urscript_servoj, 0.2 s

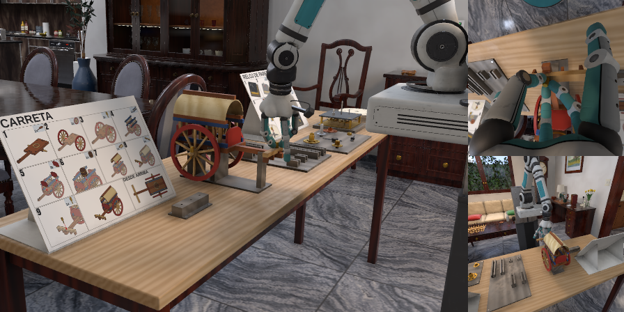R joints -14 22 134 -28 25 16, 444 43 947, 9 -18 -98, 92 39 1, 8, tips 0 -13 147, 93 -30 144, 7 9 147, -7 10 147, -89 -29 145. Torso joints 764. Base. Camera -82 1272 1276, 46 -85 -27, -88 -48 3
servoj([-0.2371, 0.3774, 2.3310, -0.4836, 0.4328, 0.2832])
rq_move(241)
set_thumb([0.000, -0.013, 0.147])
set_index([0.093, -0.030, 0.144])
set_middle([0.007, 0.009, 0.147])
set_ring([-0.007, 0.010, 0.147])
set_little([-0.089, -0.029, 0.145])
set_torso([0.764])
set_base([0.000, 0.000, 0.0000])

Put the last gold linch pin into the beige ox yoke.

servoj([-0.2387, 0.3771, 2.3310, -0.4833, 0.4340, 0.2842])
rq_move(242)
set_thumb([0.000, -0.012, 0.146])
set_middle([0.008, 0.009, 0.146])
set_ring([-0.006, 0.009, 0.146])
set_little([-0.089, -0.029, 0.146])
set_base([0.000, 0.000, 0.0003])
